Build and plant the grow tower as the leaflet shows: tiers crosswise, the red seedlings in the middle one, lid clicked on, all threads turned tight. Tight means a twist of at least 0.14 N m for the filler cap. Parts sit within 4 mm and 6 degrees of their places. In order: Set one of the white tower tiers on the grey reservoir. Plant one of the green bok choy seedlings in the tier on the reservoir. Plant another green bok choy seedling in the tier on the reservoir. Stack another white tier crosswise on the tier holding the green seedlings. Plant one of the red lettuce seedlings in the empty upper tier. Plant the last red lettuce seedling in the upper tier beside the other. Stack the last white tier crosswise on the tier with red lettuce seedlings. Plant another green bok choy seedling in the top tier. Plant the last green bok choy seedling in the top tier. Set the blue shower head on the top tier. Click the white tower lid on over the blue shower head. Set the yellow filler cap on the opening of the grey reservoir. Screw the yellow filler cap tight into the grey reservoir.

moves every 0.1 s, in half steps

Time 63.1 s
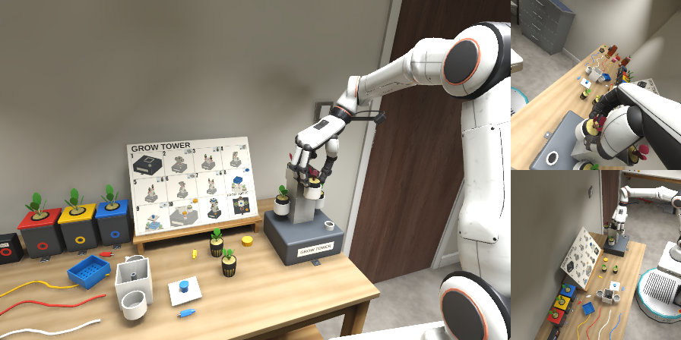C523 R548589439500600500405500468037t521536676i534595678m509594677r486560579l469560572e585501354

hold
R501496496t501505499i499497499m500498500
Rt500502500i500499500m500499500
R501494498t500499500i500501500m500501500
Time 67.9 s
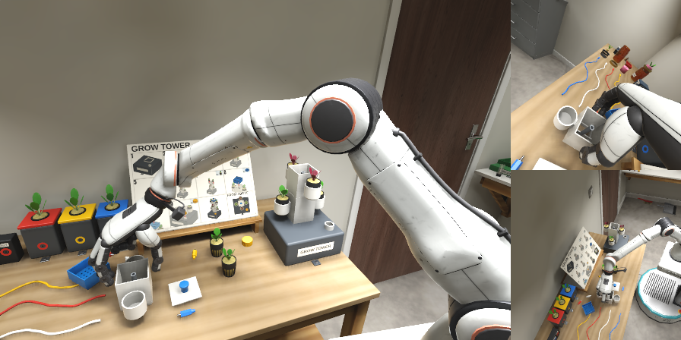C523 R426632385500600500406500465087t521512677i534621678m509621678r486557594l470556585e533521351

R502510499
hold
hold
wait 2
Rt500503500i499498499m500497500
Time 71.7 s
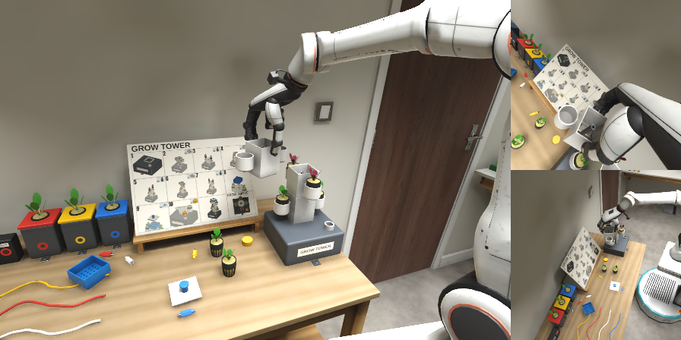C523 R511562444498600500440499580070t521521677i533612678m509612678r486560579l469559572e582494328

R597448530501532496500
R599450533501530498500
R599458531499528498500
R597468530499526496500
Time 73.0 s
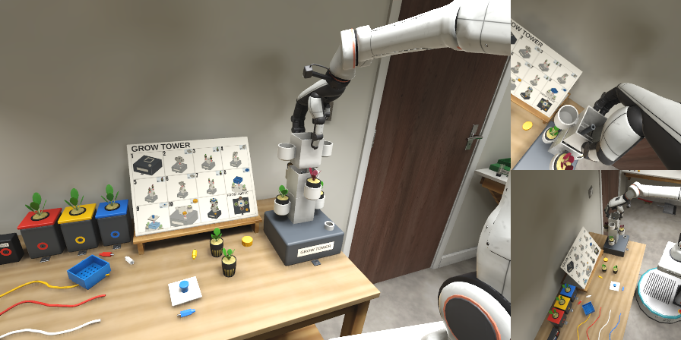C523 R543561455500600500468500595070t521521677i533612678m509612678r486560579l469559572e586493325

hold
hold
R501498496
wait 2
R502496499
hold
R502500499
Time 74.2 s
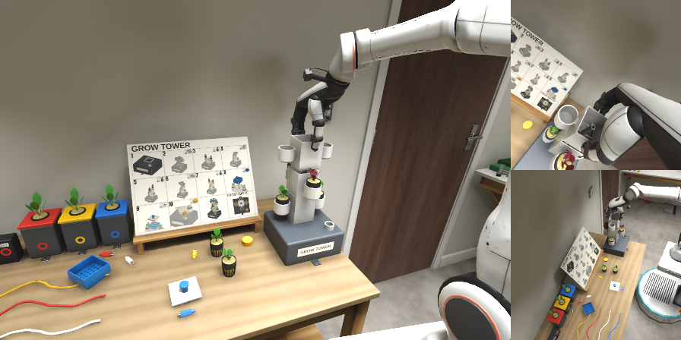C523 R543563454500600500467500594070t521521677i533612678m509612678r486560579l469559572e586493325

R501510498
R501510498
R501510498
R502508499
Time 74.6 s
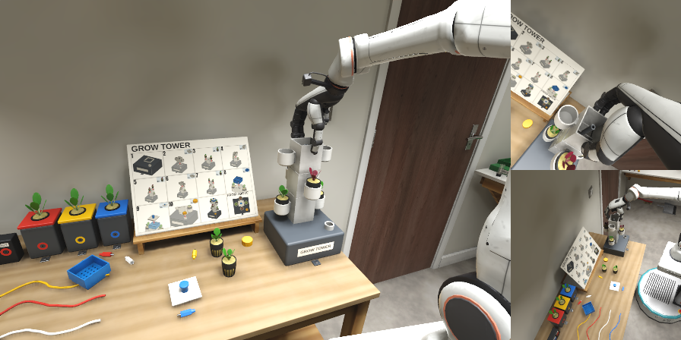C523 R543565455501600500467500594070t521521677i533612678m509612678r486560579l469559572e586493325

R502508499
R502508499
R501506498
hold
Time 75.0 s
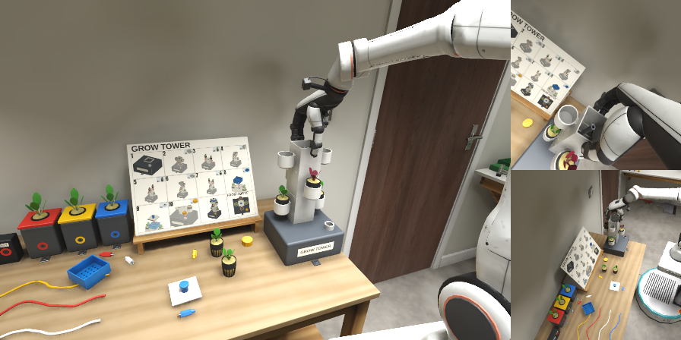C523 R543567455501600500467500594070t521521677i533612678m509612678r486560579l469559572e585493325

hold
Rt501521497i499489499m500489498r500501500
R502498499t500508499i500496499m500496499
R502496499t500499500i500501500m500501500r500499500
R502494499t500499500r500499500
R502490499t500499500i500502500m500502500
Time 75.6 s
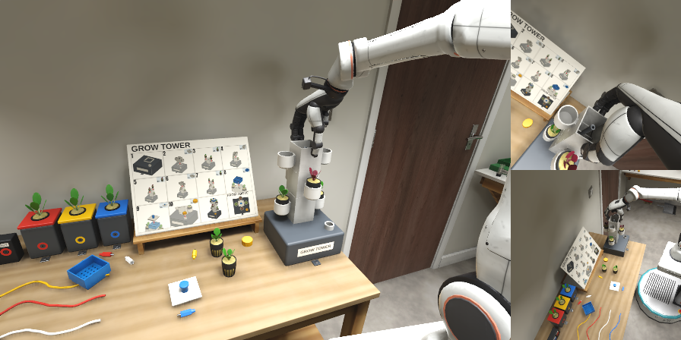C523 R543567455501600500467500594074t521518677i534614678m509614678r486560580l469559572e585493325

R502486499t500499500i500502500m500502500
R501470498t500495500i500505500m500505500r500500501l500499501
R499450496t500493500i500506500m500506500r500499506l501498505
R495424488500494500500r500499505l502496506
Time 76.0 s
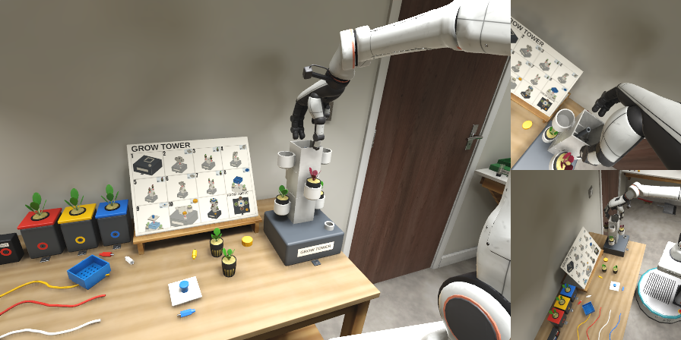C523 R543559454501600501466500594086t521513677i534620678m509620678r486559583l469557575e586493325

R488414478500488500500r500498509l501498507
R467436455500482500500l500499504
R447478432500478500500r500499506
R439518422500474500500l501500502
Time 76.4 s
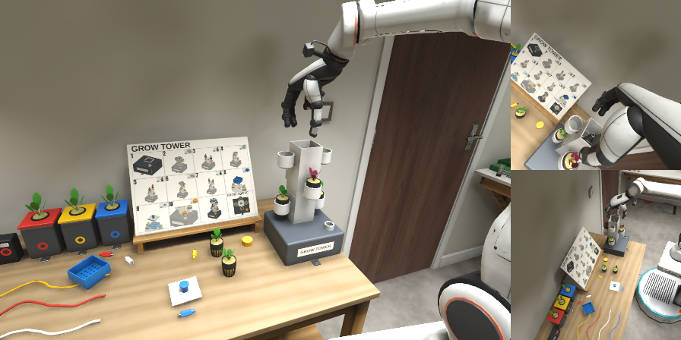C523 R534549444501600502453499588088t521511677i534621678m509621678r486557592l469556581e587493319

R443546425498472501500t500501500r500500503l501500502
R440562433498470501500l501500503
R438566442498468501500
R432570449498468501500l500500502
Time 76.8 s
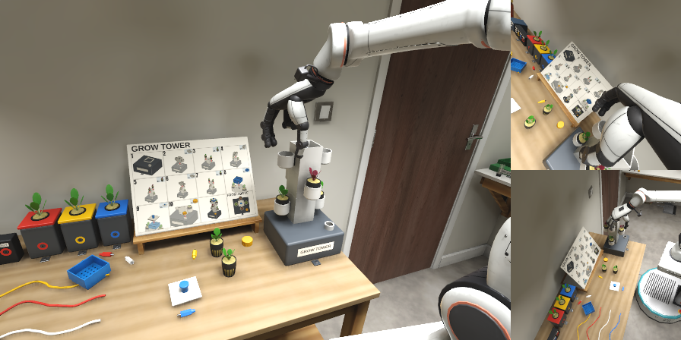C523 R521562430501600501434500575088t521512677i534621678m509621678r486557594l470555584e589493314

R427572458498468501500
R423572471499468502500
R420572483499468504500
R418572495497468503500
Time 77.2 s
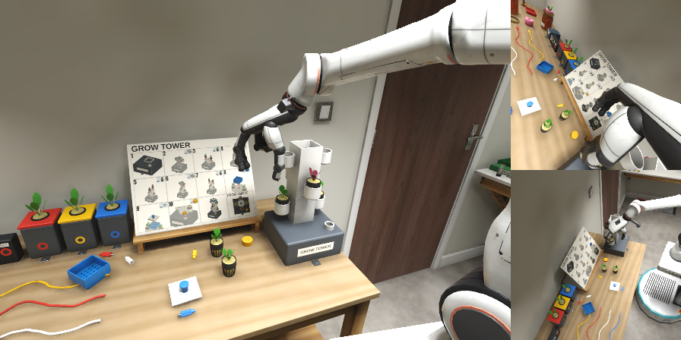C523 R503577424501600501418501557088t521512677i534621678m509621678r486557594l469555585e586493320

R415568504499468502500
R415570513499468502500
R420572516499470504500
R427580516499472504500
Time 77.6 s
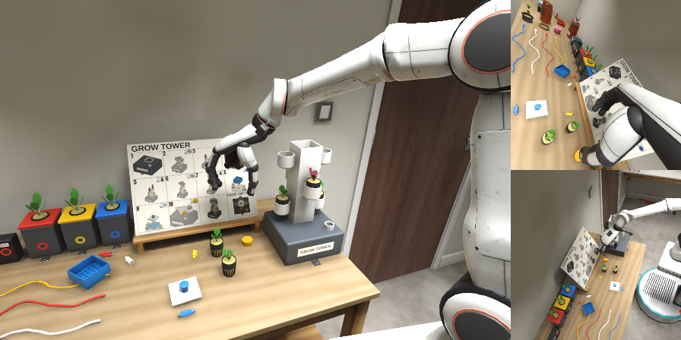C523 R485592427502600500407502536088t521512677i534621678m509621678r486557594l469555585e574496336

R435584514501474504500
R447590512501476504500
R462594510501478502500
R479590506501486502500
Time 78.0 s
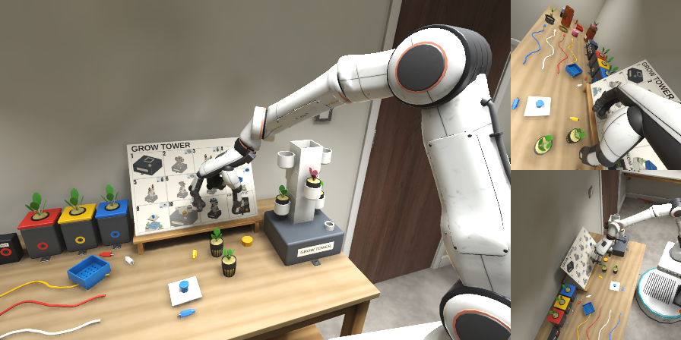C523 R474612429502600500402502519088t521512677i534621678m509621678r486557594l469555585e563503350

R491580504501494504500
R500562500
R502548499
R504526499
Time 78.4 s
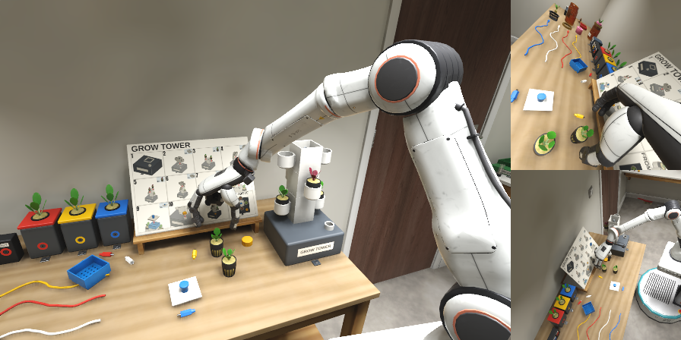C523 R473624429500600500402500518088t521512677i534621678m509621678r486557594l469555585e559507356

hold
R502498501
hold
Rt500502500i500497500m499497500
Rt500508500i500491500m499492500
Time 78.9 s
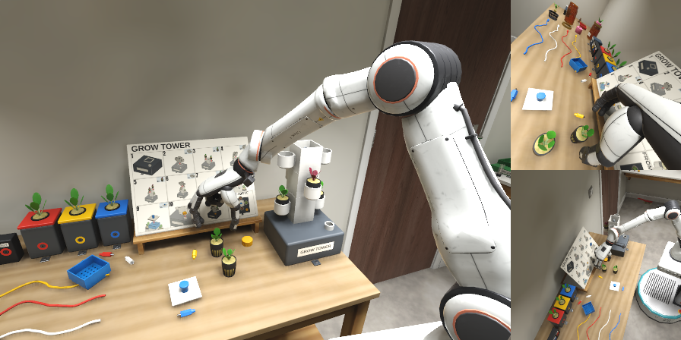C523 R473625430500600500402500518087t521512677i534620678m509620678r486557594l469555585e559508356

Rt500512500i500488500m500488500
Rt500511500i500489500m500488500
Rt500503500i500495500m500495500
Rt500502500i500497500m500497500
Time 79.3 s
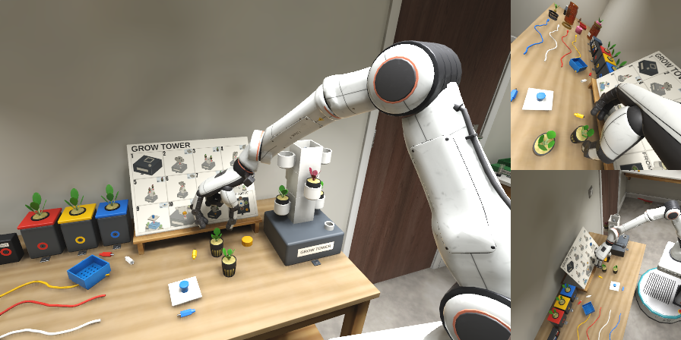C523 R473625430500600500402500518062t521524677i534607678m509607678r486557594l469555585e559508356

Rt500503500
Rt500502500m500498500
Rt501512498i499493499m500494498r500501497l501500497
Rt500501500i500499500m500501500r500501500l501500500
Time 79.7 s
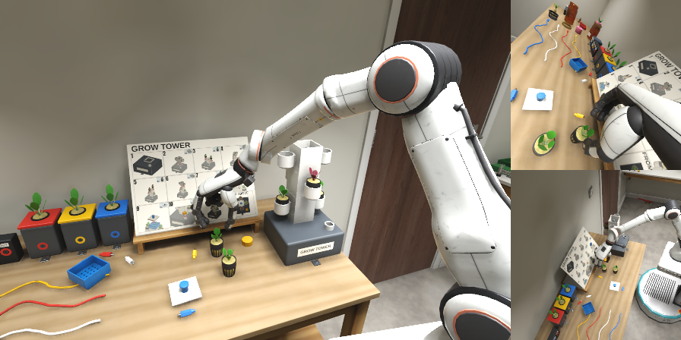C523 R473625430500600500402500518049t522532676i533602677m509602677r486557592l470556583e559508356

R502502499i500502500m500502500r500500501
R502524499m500503501
R504548499501500498500
R504560501
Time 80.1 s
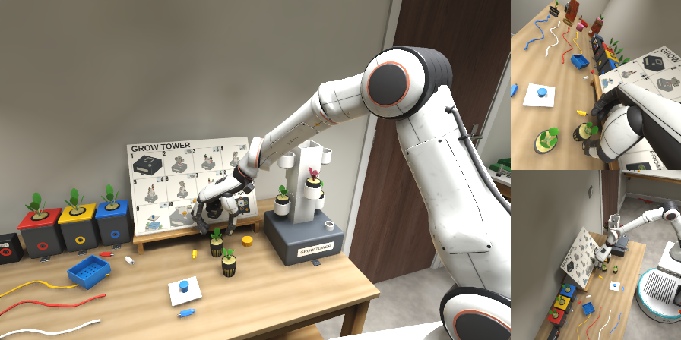C523 R474632430501600500402501518057t521527677i533606678m509606678r486557594l470555585e558509358

R502556501
R502546499
R503534497
R502516499
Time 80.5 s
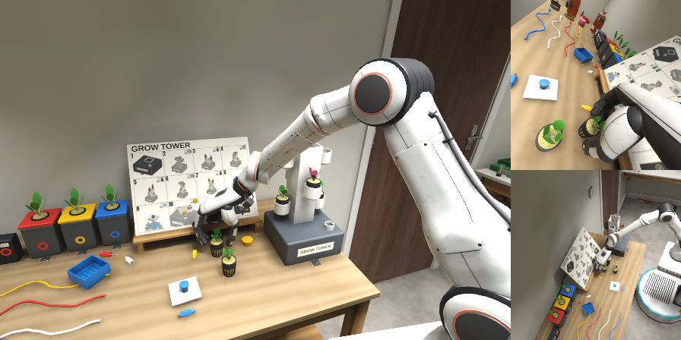C523 R474641430501600500402501518057t521527677i533606678m509606678r486557594l470555585e555513362

hold
hold
hold
Rt500504500i500498500m500497500
Rt500510500i500493500m500492500
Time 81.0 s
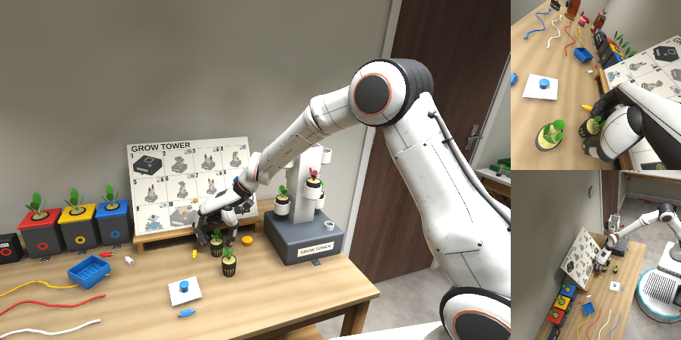C523 R474641430501600500402501518053t521529677i533604678m509604678r486557594l470555585e555513363

Rt500513500i500489500m500488500
Rt500511500i500489500m500489500
Rt500504500i500496500m500495500
Rt500502499i500500499m500500499r500500499
